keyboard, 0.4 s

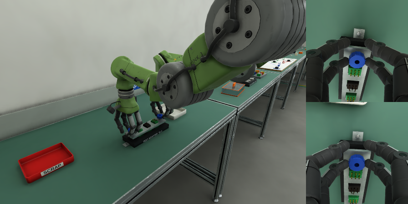R 46 391 777, 0 100 0, 78 0 -63, 22, tips 18 -19 146, 18 19 146, -18 20 147, -18 -22 147. L -101 391 624, 0 100 0, -78 0 63, 22, tips 18 19 147, 18 -19 147, -18 -20 147, -18 21 148. Base. Camera 459, 0 39 92, 100 0 0

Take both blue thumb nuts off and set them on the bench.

R> a15 w2 q50 middle 0 -1 -1 ring 0 2 -1 L> d14 s3 q50 middle 0 1 -1 ring 0 -1 -1
